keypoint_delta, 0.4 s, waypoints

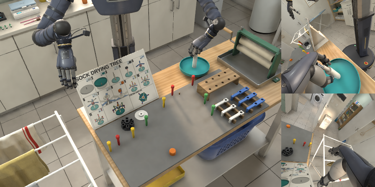R -342 788 910, 0 100 0, 12 0 -99, 96, tips 15 -12 123, 21 106 124, 4 106 125, -13 107 122, -28 104 102. L 287 994 1328, -6 99 10, 92 1 40, 33, tips 15 -23 124, 24 -71 126, 6 -71 125, -10 -41 61, -22 -40 55. Base. Camera 1984, -4 71 71, 100 5 0

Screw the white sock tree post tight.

R500500499t500500500i500500500r500500500 L500500511466500504533501454t500500500i500500499m500500500r500501505l501501503 B500500500
